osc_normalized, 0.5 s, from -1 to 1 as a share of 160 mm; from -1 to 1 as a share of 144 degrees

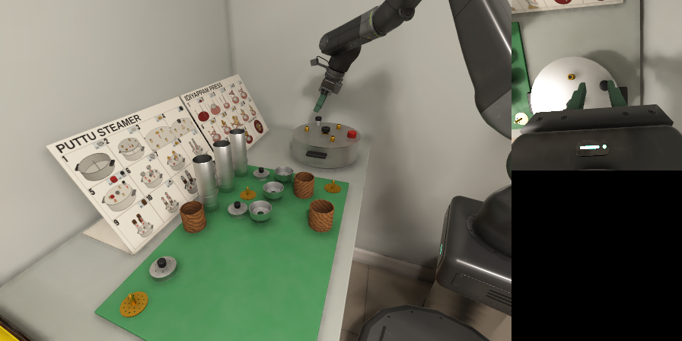R 654 -335 169, 35 8 -94, 22 -97 0, 40. Base. Camera 254 604 468, 53 -68 -50, -80 -59 -4

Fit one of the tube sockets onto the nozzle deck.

[-0.082, 0.645, -0.124, -0.009, 0.042, -0.001, -0.01, 0.000, 0.000, 0.000]
